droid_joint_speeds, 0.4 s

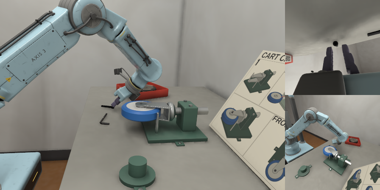R joints -25 45 13 85 5 87 25, 444 375 29, -58 33 -75, -50 -87 0, 22. Torso joints 372. Base. Camera 405 -492 305, 15 95 -27, 99 -15 4

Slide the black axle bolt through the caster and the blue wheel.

[-0.03, 0.01, 0.00, 0.11, 0.09, -0.15, 0.02, 0.70, 0.000, 0.000, 0.000, 0.000]
